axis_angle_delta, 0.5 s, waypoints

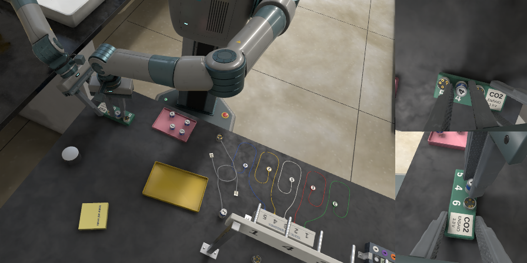R 457 -282 20, 9 60 -80, 99 -15 0, 49. L 479 -216 43, 0 0 -100, 24 -97 0, 27. Base. Camera 981 108 874, -53 -3 -85, -24 96 12

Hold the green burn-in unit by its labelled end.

right position: 0.0 -0.1 -0.3; gripper: 3.9
left position: 0.0 0.1 1.8; rotation: 0.05 0.05 1.00 0.5
base: 0.0 0.0 0.0
